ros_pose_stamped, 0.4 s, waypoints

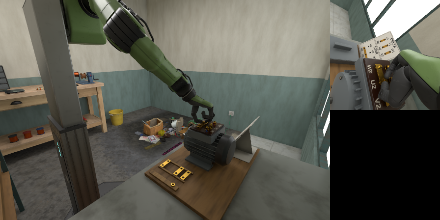R 298 -549 189, -5 -20 -98, 76 -64 9, 2, tips 18 35 105, 19 59 108, 6 44 69, -10 41 61. Base. Camera -271 -861 469, 68 66 -32, 70 -72 -1
pose: {position: {x: 0.2980, y: -0.5487, z: 0.1895}, orientation: {x: 0.903, y: 0.418, z: -0.065, w: 0.078}}
gripper: {position: 0.0017}
thumb: {thumb_x: 0.0179, thumb_y: 0.0346, thumb_z: 0.1052}
index: {index_x: 0.0185, index_y: 0.0588, index_z: 0.1079}
middle: {middle_x: 0.0062, middle_y: 0.0437, middle_z: 0.0690}
ring: {ring_x: -0.0097, ring_y: 0.0406, ring_z: 0.0611}
base: {forward: 0.0000, left: 0.0000, turn_left: 0.000}

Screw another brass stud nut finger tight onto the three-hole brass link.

pose: {position: {x: 0.2980, y: -0.5467, z: 0.1881}, orientation: {x: 0.983, y: 0.172, z: -0.014, w: 0.063}}
gripper: {position: 0.0000}
thumb: {thumb_x: 0.0185, thumb_y: 0.0377, thumb_z: 0.1037}
index: {index_x: 0.0196, index_y: 0.0518, index_z: 0.1048}
middle: {middle_x: 0.0062, middle_y: 0.0437, middle_z: 0.0641}
ring: {ring_x: -0.0097, ring_y: 0.0416, ring_z: 0.0571}
base: {forward: -0.0001, left: 0.0000, turn_left: 0.000}
